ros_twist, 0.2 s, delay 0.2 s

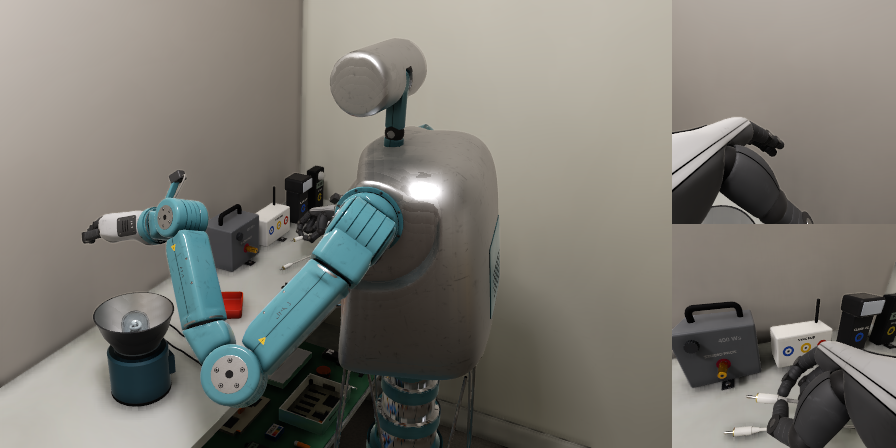R 390 -362 69, 46 47 -75, 71 -71 -1, 0, tips 17 35 107, 21 55 108, 7 45 62. L 547 212 314, 45 -70 -55, -84 -54 -1, 96, tips 15 12 123, 21 -106 124, 4 -106 125. Base. Camera -183 1228 878, 26 -87 -41, -95 -30 4

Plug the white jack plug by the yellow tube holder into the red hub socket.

right_twist: {linear: {x: 0.016, y: -0.109, z: 0.000}, angular: {x: 0.01, y: 0.01, z: -0.70}}
right_gripper: {position: 0.000}
right_thumb: {thumb_x: 0.000, thumb_y: 0.000, thumb_z: 0.000}
right_index: {index_x: 0.000, index_y: 0.000, index_z: 0.000}
right_middle: {middle_x: 0.000, middle_y: 0.000, middle_z: 0.000}
left_twist: {linear: {x: 0.000, y: 0.000, z: 0.000}, angular: {x: 0.00, y: 0.00, z: 0.00}}
left_gripper: {position: 0.096}
left_thumb: {thumb_x: 0.000, thumb_y: 0.000, thumb_z: 0.000}
left_index: {index_x: 0.000, index_y: 0.000, index_z: 0.000}
left_middle: {middle_x: 0.000, middle_y: 0.000, middle_z: 0.000}
cmd_vel: {linear: {x: 0.000, y: 0.000}, angular: {z: 0.00}}
